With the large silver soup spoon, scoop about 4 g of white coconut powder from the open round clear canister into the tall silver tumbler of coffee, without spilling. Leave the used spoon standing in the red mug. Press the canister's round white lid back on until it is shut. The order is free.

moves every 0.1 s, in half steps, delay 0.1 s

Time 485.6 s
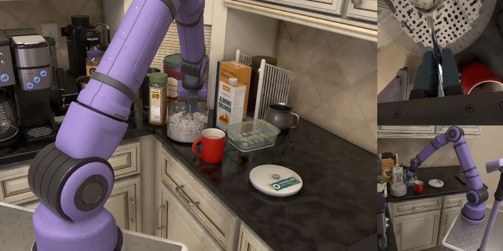C525 R507624551497592538600500507010e493508457

R487472483
R479456475500498500500
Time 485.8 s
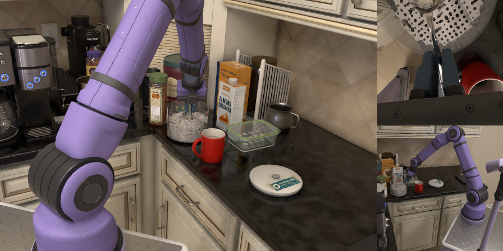C525 R506623550497592538600500508010e493507456

R469448474
R451444476500496500500
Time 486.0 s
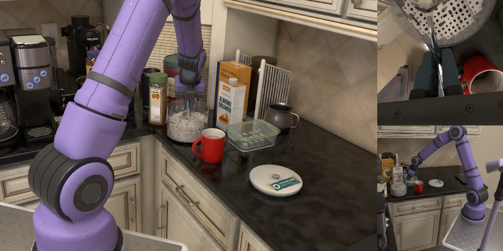C525 R504618548497593538600500508010e491504452

R435448481500496500500
R422456487500496500500
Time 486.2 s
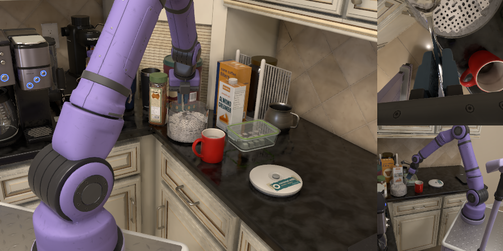C525 R498612545496593538600500510010e486500448

R417464494500496500500
R415474499500496500500
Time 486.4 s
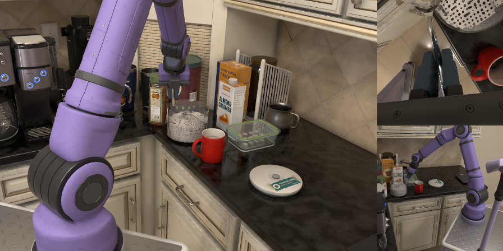C525 R490608544496593538599500511010e481497445

R411480504500496500500
R410484508500496500500
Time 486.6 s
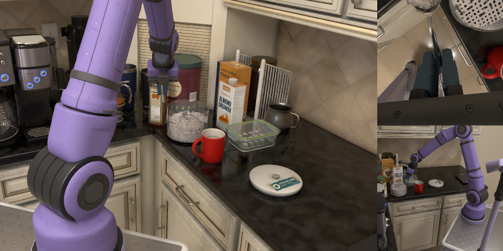C525 R480606545496593537599500513010e476495444

R411488511
R411492512501496503500
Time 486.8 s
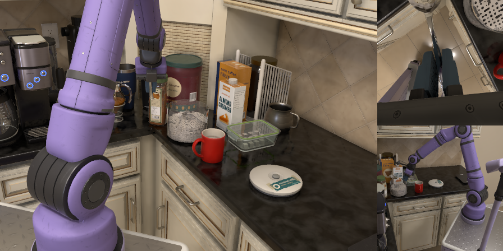C525 R471604546495593537599500514010e471494444

R410494514e474502514
R413496518500496500500e472504520
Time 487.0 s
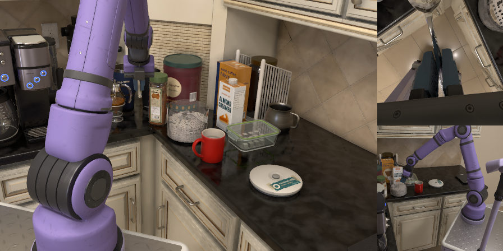C525 R461604547494593537599500515010e467494445

R413498518500496500500e468506523
R412500519500496500500e468508525
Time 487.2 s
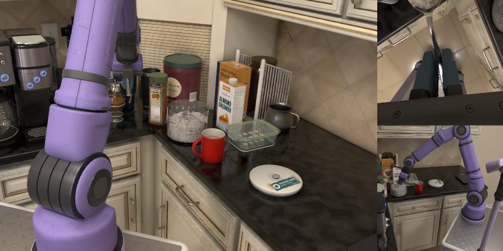C525 R451604549494593537599500516010e464494447

R414502520500496500500
R413504522500496500500
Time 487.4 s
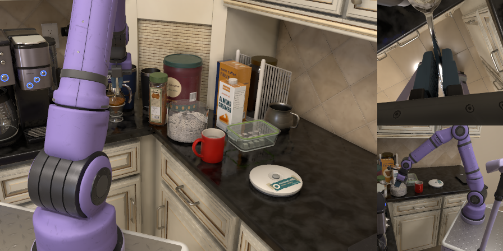C525 R442604552493593537598500518010e460495450

R418506521502496501500
R425506520
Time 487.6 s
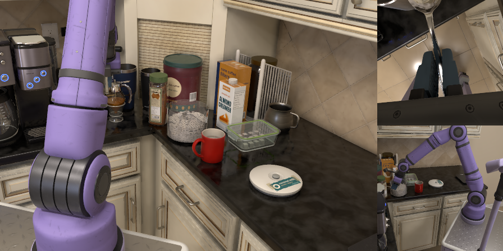C525 R433605554493593536598500519010e456496453

R436506517502498501500
R453502513500498500500
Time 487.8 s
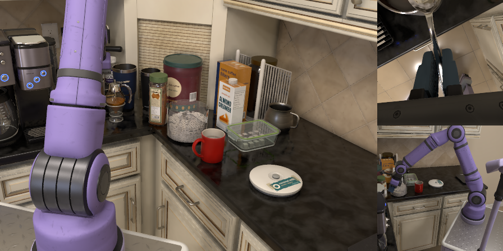C525 R425606556492593537598500520010e453497456

R468500507
R484500503
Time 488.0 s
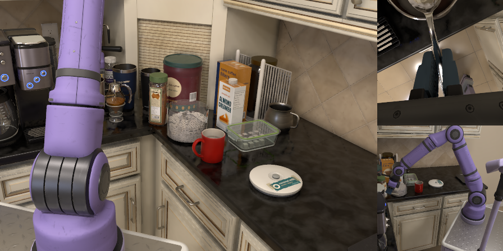C525 R420606558492593536598500521010e450499459

hold
hold
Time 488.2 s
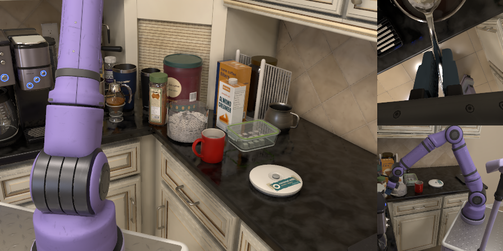C525 R419607558492593536598500521010e449499460

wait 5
R501496496496500505500
R499492496490500511500
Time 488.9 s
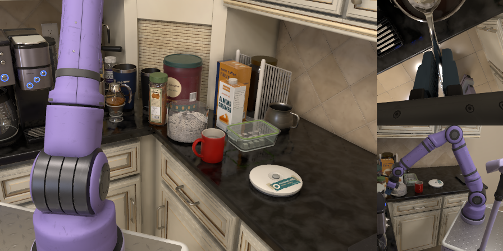C525 R419607558492593536598500521010e449499460

R497490497480502520500
R493488495475504527500
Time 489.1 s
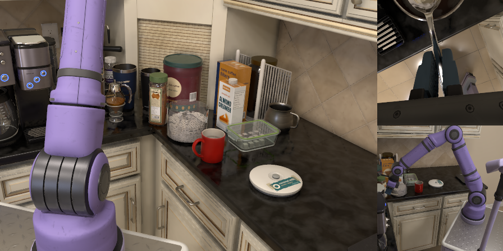C525 R419606558488594533598505521010e452499460

R493488495471504532500
R493484495469504533500
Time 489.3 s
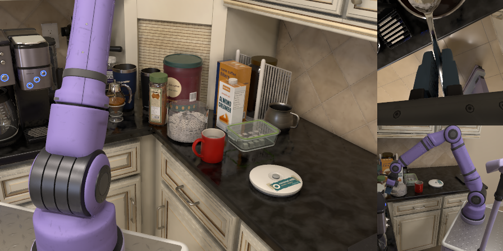C525 R419605558479595524597516518010e458501462

R493482495468504535500
R491480495468504535500
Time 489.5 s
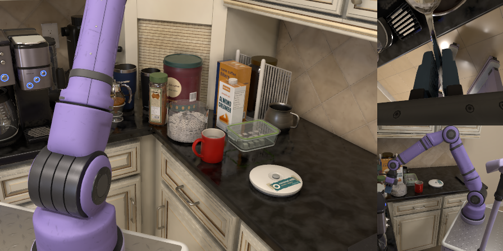C525 R418604557468594514594530514010e464504465

R493480495468504535500
R492482497468506535500
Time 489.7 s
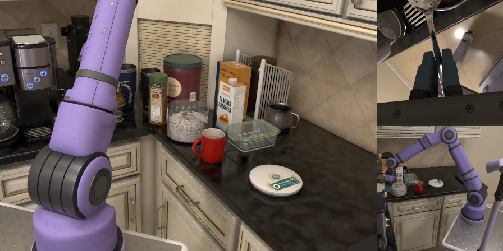C525 R417601557456590503590543508010e469507468

R494484500472508530500
R494486500475510527500
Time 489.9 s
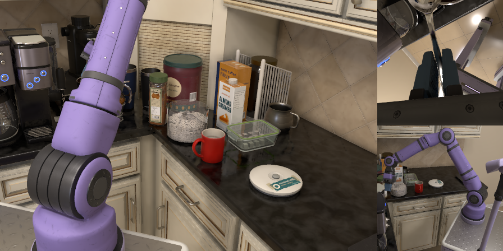C525 R417599557445583494583555500010e474511472

R493486502476512525500
R495488502477514523500
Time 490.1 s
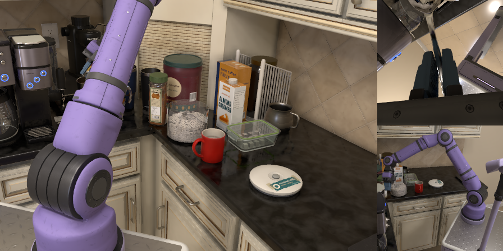C525 R416598557436576488577563492010e478514474

R496488505477514523500
R494486504479514524500
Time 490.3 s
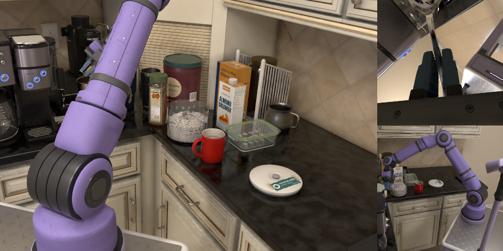C525 R416597558429569485570569482010e480517476

R494486504479514524500
R496486505477514523500
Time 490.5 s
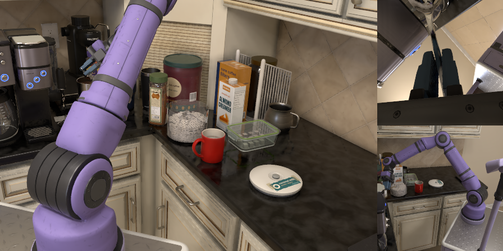C525 R415596559422561483563573472010e483519478

R495488507477516523500
R494488506479518524500
